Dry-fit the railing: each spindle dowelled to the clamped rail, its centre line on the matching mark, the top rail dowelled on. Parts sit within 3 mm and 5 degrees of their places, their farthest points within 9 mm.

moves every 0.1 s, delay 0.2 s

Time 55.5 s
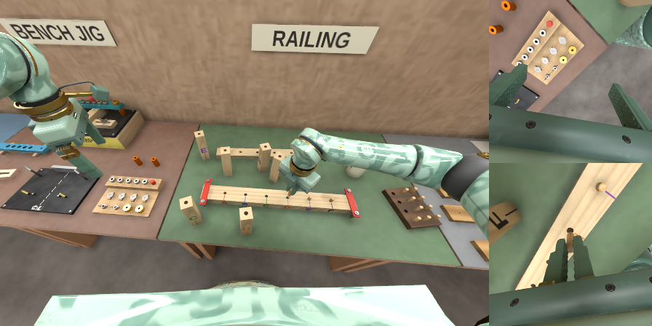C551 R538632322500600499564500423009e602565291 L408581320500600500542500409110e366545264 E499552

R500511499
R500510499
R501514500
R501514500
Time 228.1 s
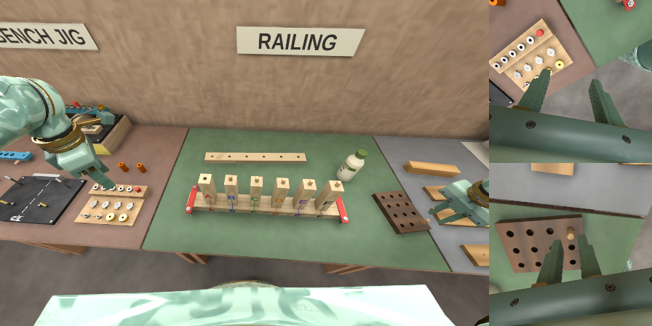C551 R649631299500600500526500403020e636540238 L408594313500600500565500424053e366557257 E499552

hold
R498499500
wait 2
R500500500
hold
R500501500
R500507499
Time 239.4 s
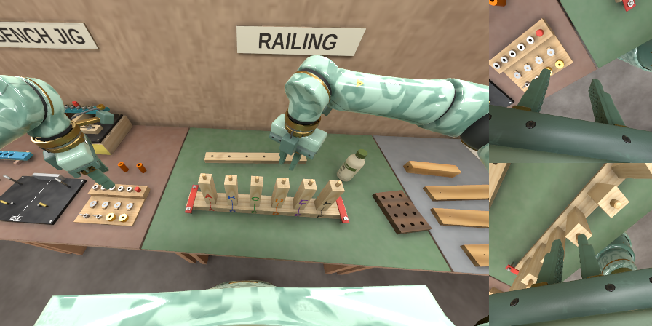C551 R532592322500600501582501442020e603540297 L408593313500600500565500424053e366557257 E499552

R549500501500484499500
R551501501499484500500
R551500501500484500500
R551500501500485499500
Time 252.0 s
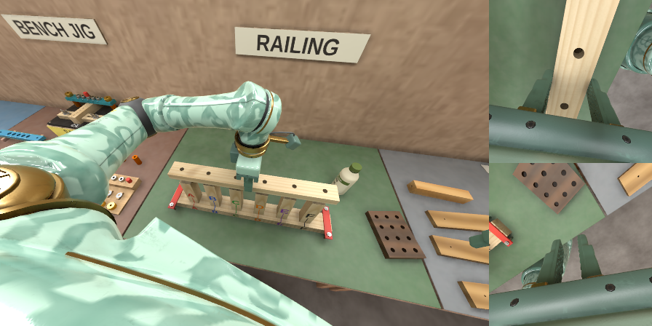C551 R617593269500600500582500443020e629537198 L502597312500600500483500401046e436563334 E528552

L500500500500499500500
L500501502500497501500
L500503502500497502500
L500505502
L500507501
L500509501
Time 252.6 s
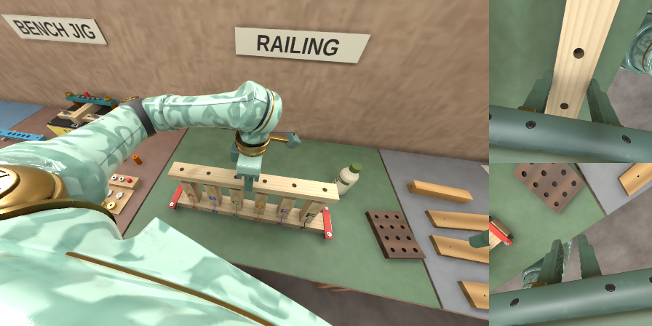C551 R617593269500600500582500443020e629537198 L502597313499600500484500401046e436562335 E528552

L500511501
L499514501
L499515501
L499516501
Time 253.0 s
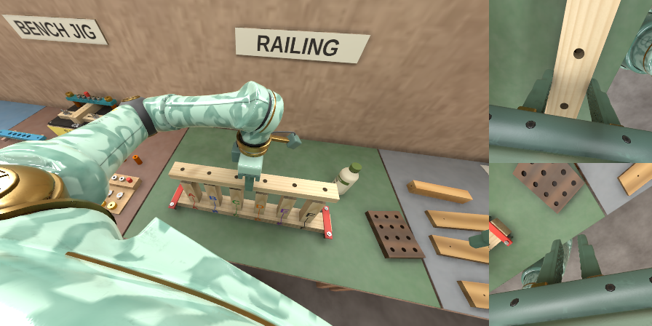C551 R617593269500600500582500443020e629537199 L503598313499600500484500401046e436562335 E528552

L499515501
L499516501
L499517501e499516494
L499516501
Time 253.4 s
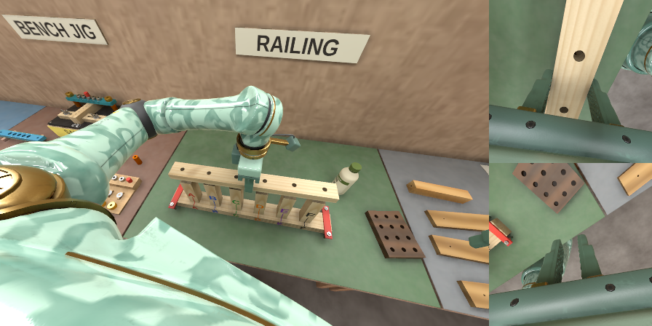C551 R617593269500600500582500443020e629537199 L502600313499600500484500401046e436564334 E528552

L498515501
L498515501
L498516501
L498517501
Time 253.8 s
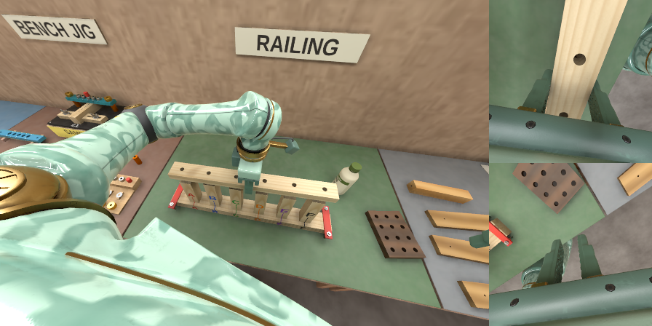C551 R617593269500600500582500443020e629537199 L502602313499600500484500401046e436567333 E528552

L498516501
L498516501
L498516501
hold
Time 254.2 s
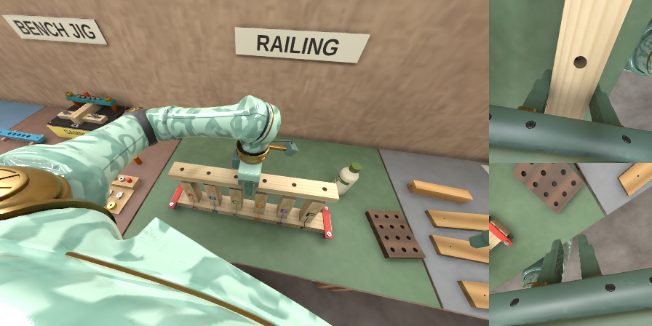C551 R617593269500600500582500443020e629537199 L502604313499600500484500401046e435569333 E528552

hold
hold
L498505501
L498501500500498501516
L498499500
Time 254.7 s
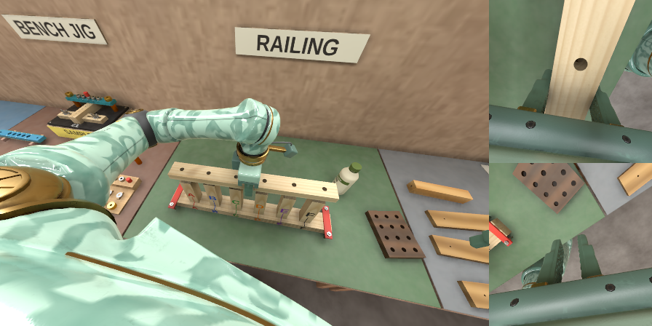C551 R617593269500600500582500443020e629537199 L502605313499600500484500401046e435569332 E528552

L499498500
hold
L500499499
L500492500
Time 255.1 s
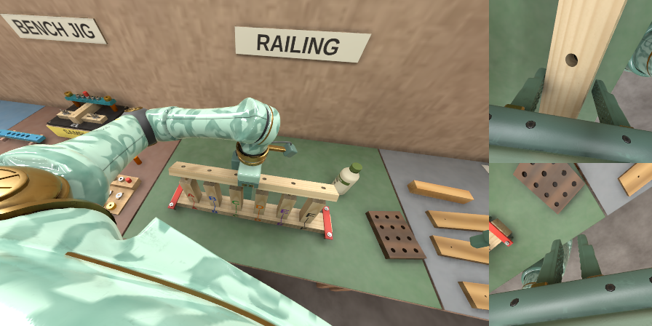C551 R617593269500600500582500443020e629537198 L502604313498600500486500401062e435568332 E528552

L500483500
L500472500e504478508
L503463499500500500487e508471510
L516467496e521469510
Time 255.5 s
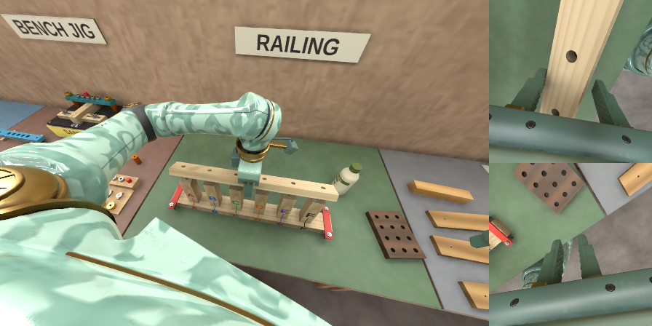C551 R617593269500600500582500443020e629537198 L502599313498600500486500401062e436562335 E528552

L531477494500500500466e536471507
L543489492
L549497490500500500481
L551500490
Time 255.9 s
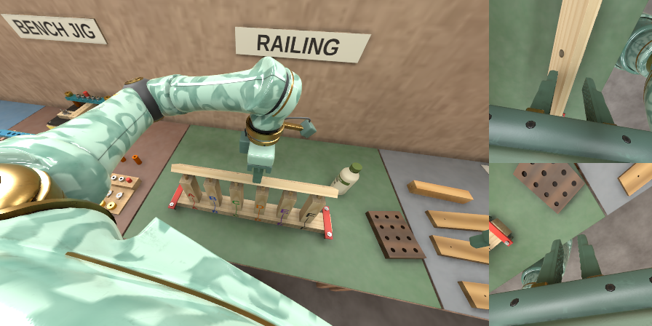C551 R617593269500600500582500443020e629537198 L511587311498600500486500401014e450550338 E528552

L549500490e548502489
L542504491e540508487
L533509493
L519512496
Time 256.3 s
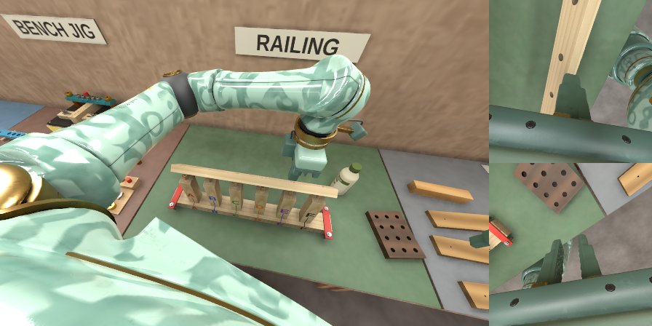C551 R617593269500600500582500443020e629536198 L532587307497600500486499401000e470550333 E528552

L507513498
L501513499
L499512500
L499513500
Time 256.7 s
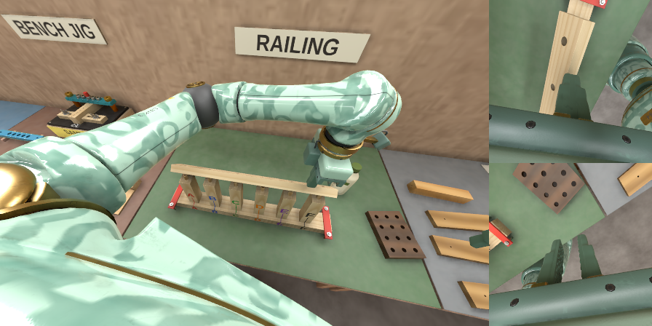C551 R617593269500600500582500443020e629537198 L540592305498600500486500401000e475554331 E528552

L499514500
L498519499
L498525500e497522495
L497529500499500502500e497526494
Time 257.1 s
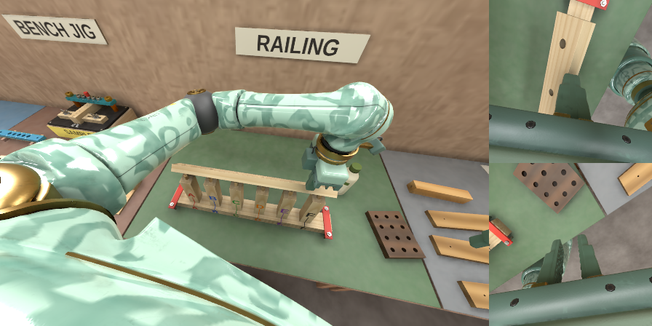C551 R617593269500600501582500443020e629537199 L540594306500600501486501401000e474557331 E528552

L501501502500500500510
L501501502499500500505
hold
hold
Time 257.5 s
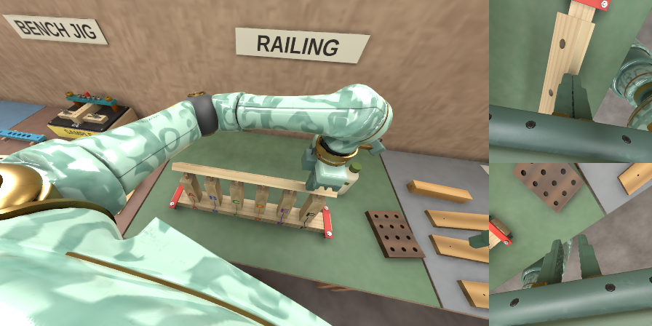C551 R617593269500600500582500443020e629537198 L540593306501600503485503401010e474557331 E528552

hold
hold
hold
hold
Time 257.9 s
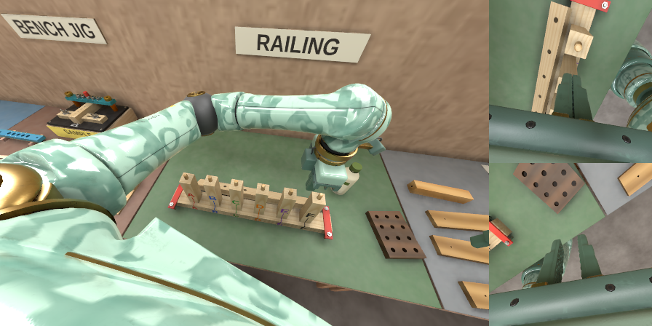C551 R617592269500600500582500443020e629537198 L540594306501600502485502401000e474557331 E528552

hold
hold
hold
hold
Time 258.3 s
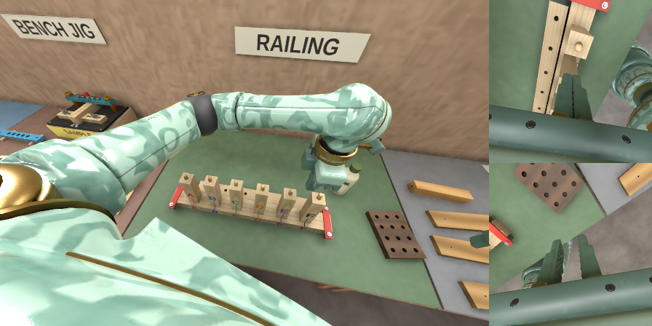C551 R617593269500600500582500443020e629537198 L540594306501600502485502401000e474557330 E528552

hold
L500498500
L500492500
L497484501500500500520
L484480508
L470480515500500500540e472485512
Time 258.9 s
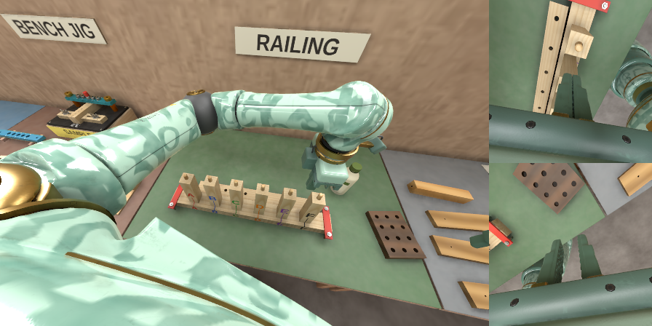C551 R617593269500600500582500443020e629537198 L540592306501600501485502401000e474554331 E528552

L460482520499500501523e461489513
L455485523499500501526e454490512
L453487524e451492509
L453488524500500501514
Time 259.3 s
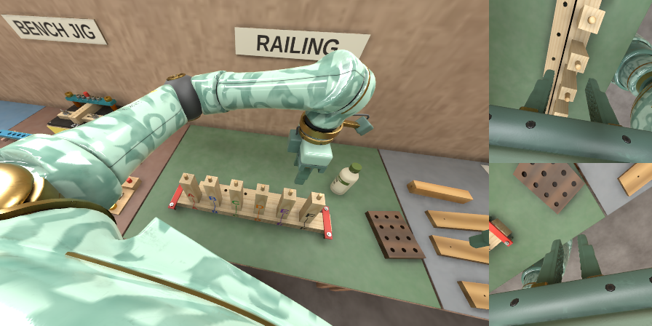C551 R617593269500600500582500443020e629537198 L527584313501600501485501401057e458549337 E528552

L453489524
L453489523499500501500e448485499
L455489523
L459490521
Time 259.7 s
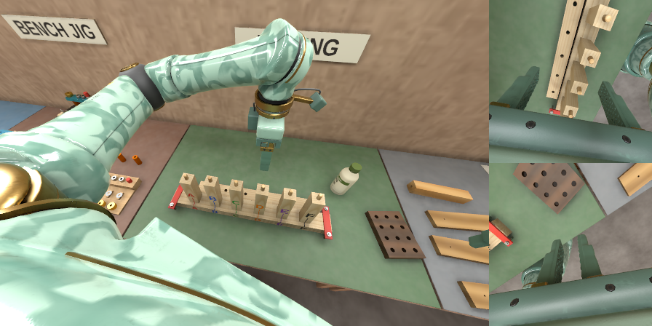C551 R617593269500600500582500443020e629537198 L507579324501600501485501401081e435544338 E528552

L469492516
L480495510
L490498505
hold
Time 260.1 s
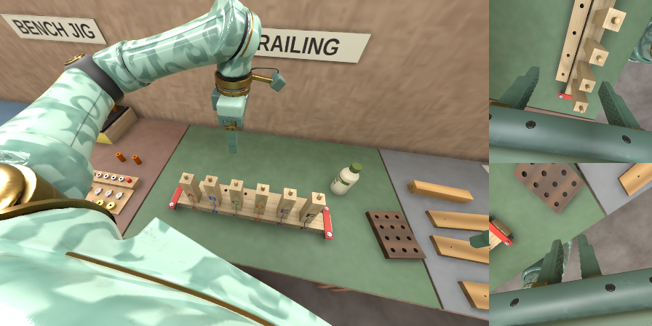C551 R617593269500600500582500443020e629537198 L491575332501600500485500401081e421541335 E528552

hold
hold
hold
Le497487499
Le494477498
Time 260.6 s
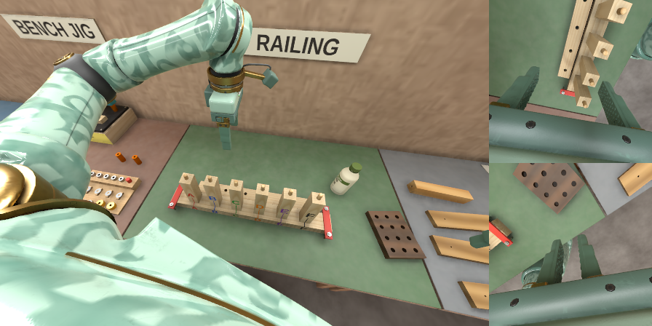C551 R617593269500600500582500443020e629537198 L490574333500600500485500401081e420541335 E528552

Le494474497
L499500499499500500500e494474496
Le495474496
Re500502501 Le497475496
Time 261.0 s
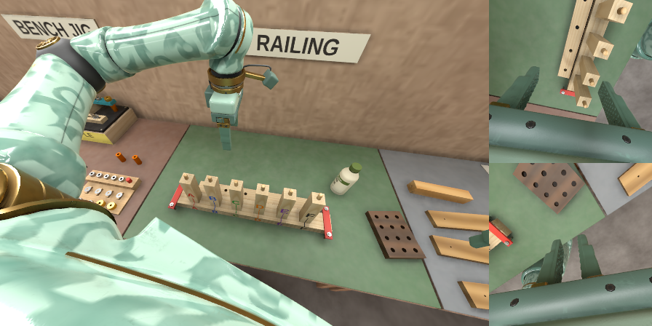C551 R617593269500600500582500443020e629536198 L490575333500600500485500401081e418531334 E528552

L500499500e498476495
Le499482496
hold
hold
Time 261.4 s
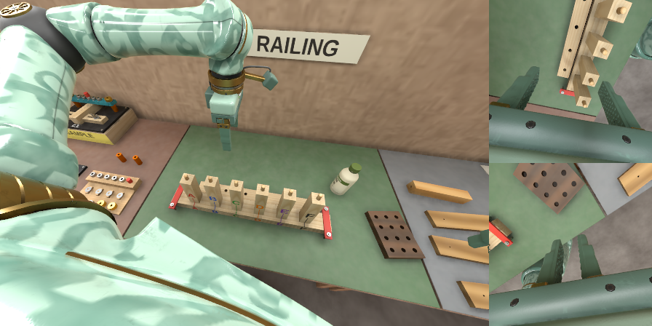C551 R617593269500600500582500443020e629537198 L490575333499600500485500401081e417521332 E528552

hold
L493504497500500500496
L484509494500500500486
L471515490500501500500
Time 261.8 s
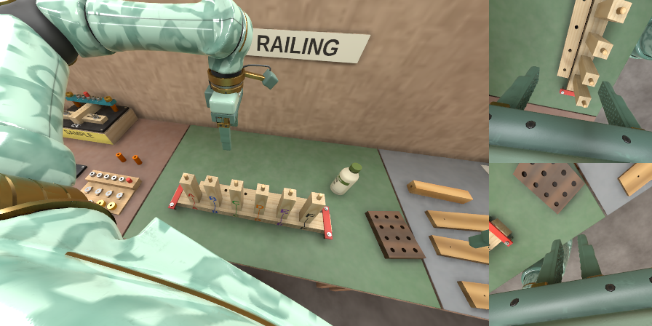C551 R617593269500600500582500443020e629537198 L489575333500600500485500401081e416521332 E528552

L462520488500502500495
L456523486500502500500
L455524484500502500500
L458525483500502500500
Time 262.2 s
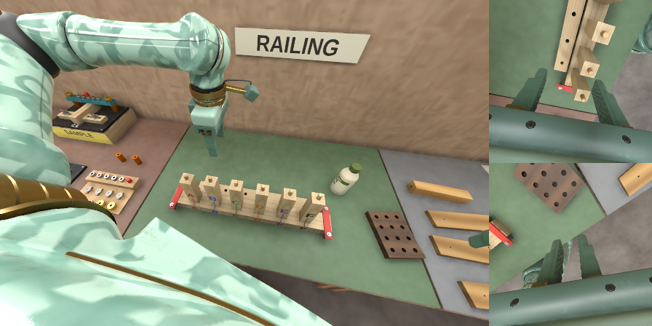C551 R617593269500600500582500443020e629537198 L476583329500600500483500401062e401529325 E528552

L463526483
L473521486500501500500
L484514490
L493507495
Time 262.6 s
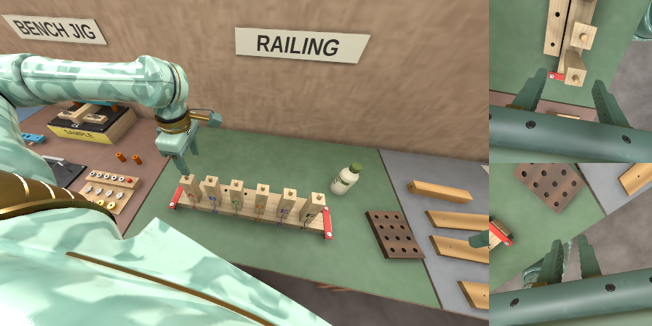C551 R617593269500600500582500443020e629537198 L459594322500600500481500402062e385537312 E528552

L498502499
R500500500
hold
L500501500500500500497
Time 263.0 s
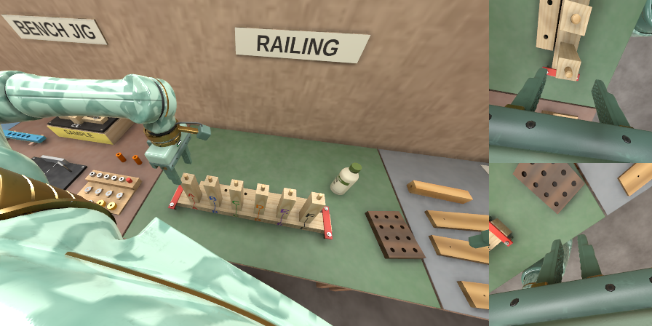C551 R617593269500600500582500443020e629537198 L456597320500600500481500402062e383537310 E528552

L500506500501500501500
L500513501502500501496
L499521502503501501500
L498526502503501501500
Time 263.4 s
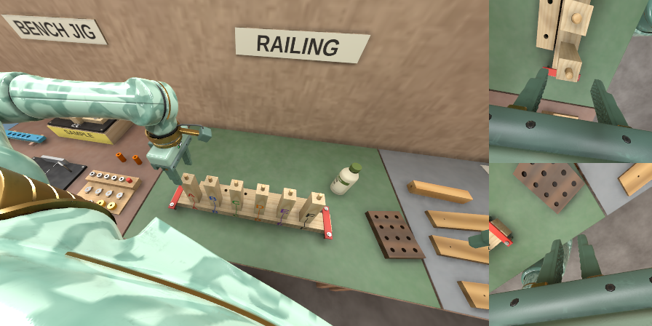C551 R617593269500600500582500443020e629537198 L456600321499600502481501402055e384538311 E528552

L498527501502500501500
L499526501
L499525500
L499522500
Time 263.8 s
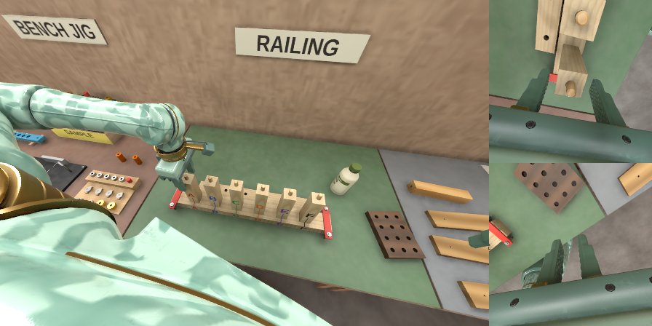C551 R617593269500600500582500443020e629537198 L455612321498600504480504402055e386541313 E528552

L500516500
L500511500
L499506500
hold
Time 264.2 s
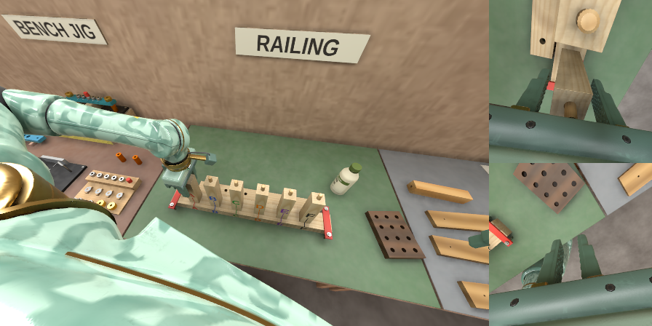C551 R617593269500600500582500443020e629537198 L455620322498600504480504402055e387543314 E528552

hold
L500499500500500500460
L500499500500500500460
L500500500500500500463
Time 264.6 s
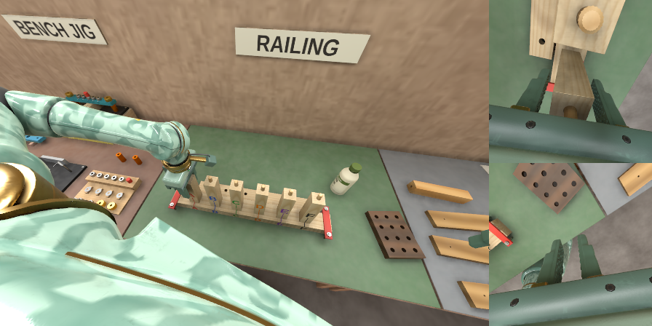C551 R617593269500600500582500443020e629537198 L455620322498600505480504402038e387543314 E528552

L500500498
hold
L500500499498500500500
L499500500497499499500
L499500501496499498500
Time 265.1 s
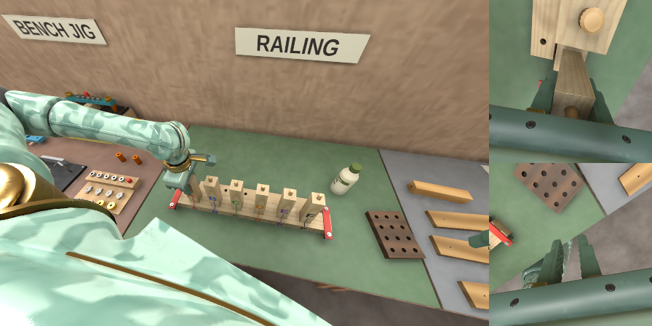C551 R617593269500600500582500443020e629537198 L455620322498600505480504402035e387543314 E528552

L499501501496499498500
L499504500
L499508499
L499512498
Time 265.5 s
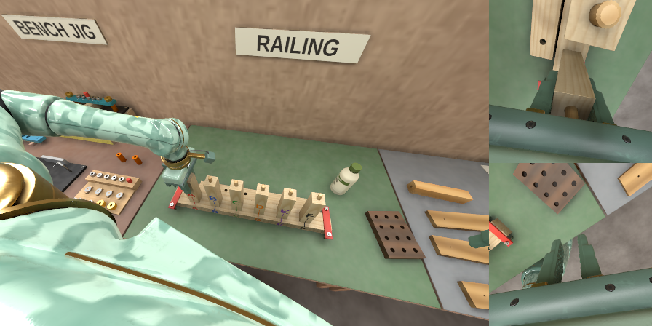C551 R617593269500600500582500443020e629537198 L455620323500600501481501402035e386543313 E528552

L499515498
L498518498
L498518498
L498516498
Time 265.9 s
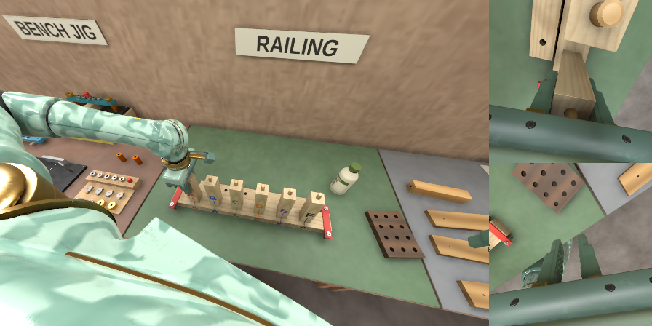C551 R617593269500600500582500443020e629537199 L455622323501600502481502402035e386543313 E528552

L498514498
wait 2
L499507498
L499501498499500501520
L499500498
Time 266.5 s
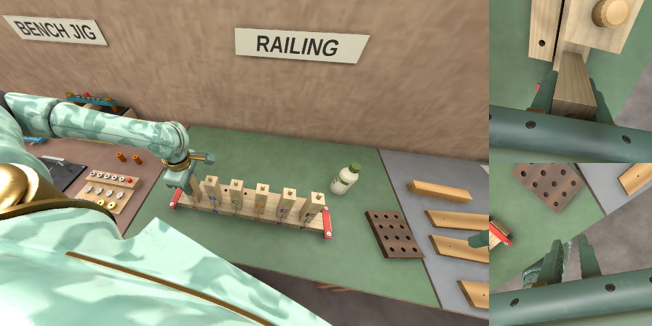C551 R617593269500600500582500443020e629537199 L454623323501600502481502402035e386543313 E528552

L500500499
hold
L500499500
L500492500
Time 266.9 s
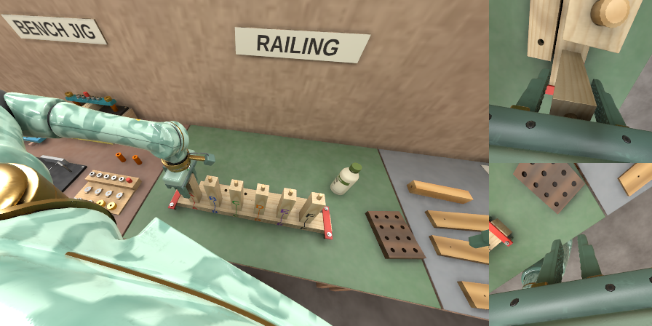C551 R617593269500600500582500443020e629537198 L455622323500600501481501402055e386543313 E528552

L500482500
L500469500
L500458501
L502452503
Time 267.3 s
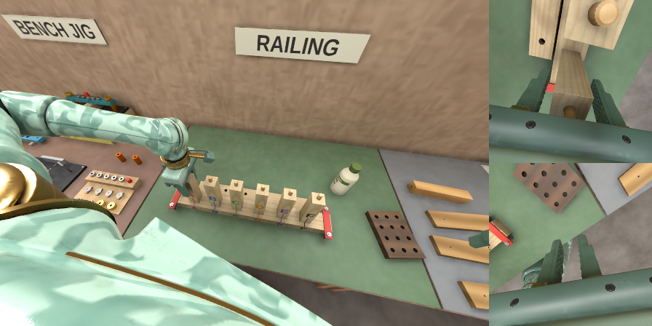C551 R617593269500600500582500443020e629537198 L454617322500600501481501402055e385541311 E528552

L505453508
Re500500501 L513468523499500499500e511488513
L523486538498500497510e520488523
L531501542497500495500e525494526
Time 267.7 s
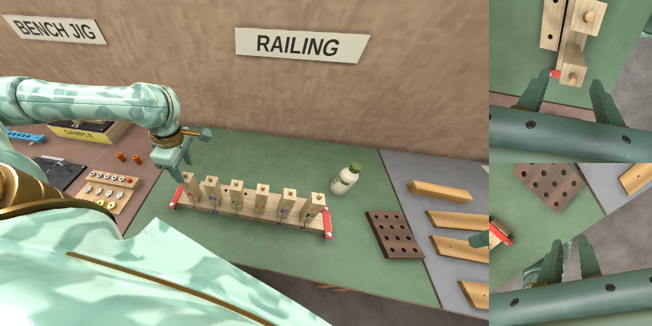C551 R617593269500600500582500443020e629537198 L456597325501600501481501402055e386537313 E528552

L536511538497500493508
L539520528497499491500
L541528519497499490509
L542534511496500489500
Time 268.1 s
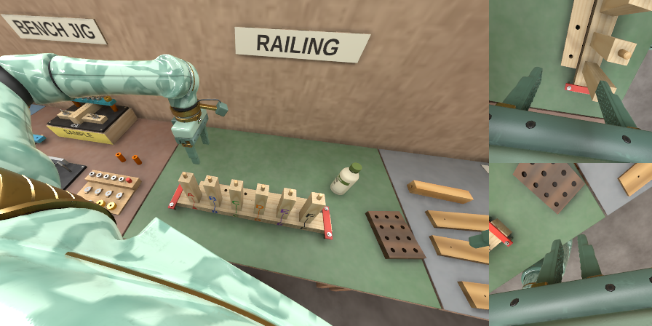C551 R617593269500600500582500443020e629537198 L470598342509600496481497402073e398536323 E528552

L540538505496500489508
L537541499496499489500
L534543494497499490500
L529544490498500491500
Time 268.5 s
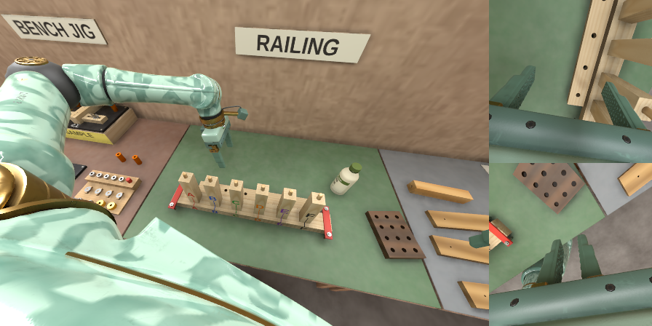C551 R617593269500600500582500443020e629537198 L488613346523597489481493402090e409544330 E528552

L526543488498500493500
L520535489499500495500e517519503
L514527491
L509519493
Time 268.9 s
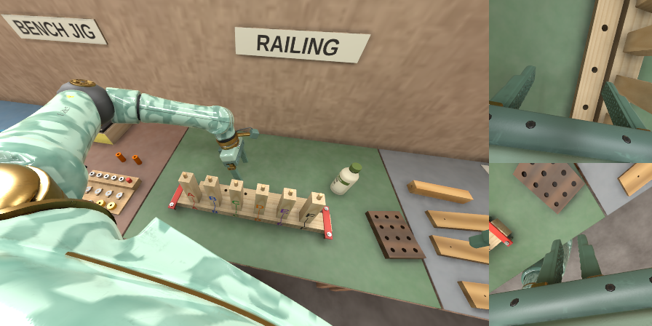C551 R617593269500600500582500443020e629537198 L500632342534593485480491402090e417555332 E528552

L506512495500499500500
L503506498
L500502499
hold
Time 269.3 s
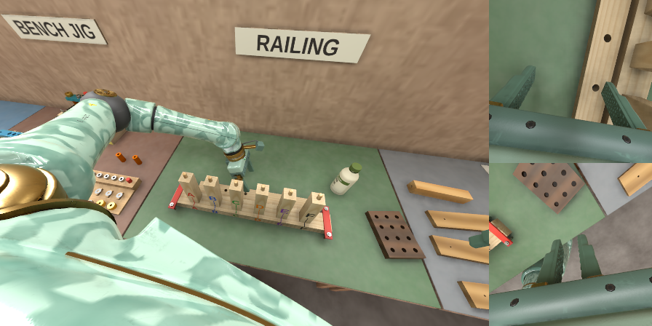C551 R617593269500600500582500443020e629537198 L504639340535592485481491402090e421558333 E528552

hold
L499503501
L499506503
L499508503
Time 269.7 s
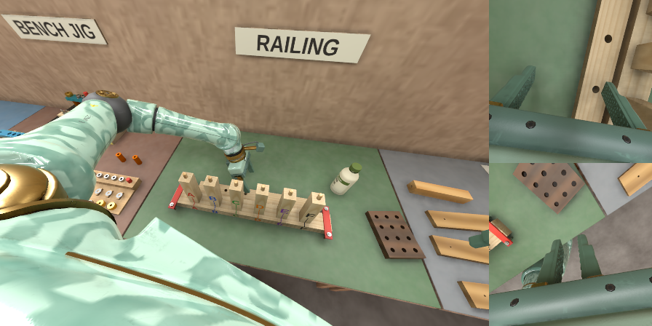C551 R617593269500600500582500443020e629537198 L504639340535592485481491402090e421558332 E528552

L499509502
L499509500
L500508500
L500505502
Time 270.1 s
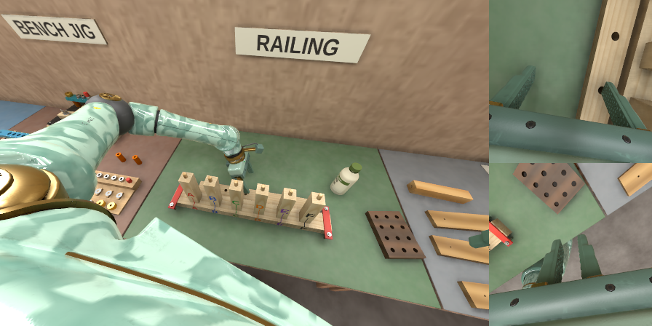C551 R617593269500600500582500443020e629537198 L504643341535592485481491402090e422560332 E528552

L501501505
L502500510
L502500513
L502500515
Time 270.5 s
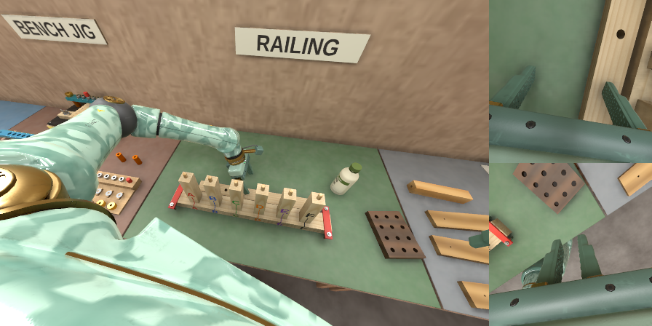C551 R617593269500600500582500443020e629537198 L504645342535592485481491402090e423561332 E528552

L503500515
L503500515
L503500516
L503500515
